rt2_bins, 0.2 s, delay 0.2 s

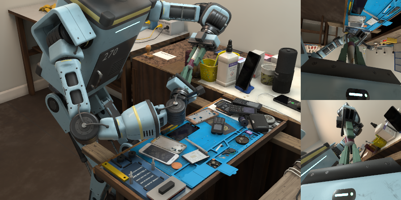R 431 4 991, -23 91 34, 61 41 -68, 11. L 436 39 1017, -8 -80 -59, 97 -19 12, 20. Base. Camera 945 -1145 1535, -45 76 -47, 86 51 0

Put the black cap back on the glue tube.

0 129 128 128 134 162 154 236 128 128 128 126 78 93 219 128 128 128
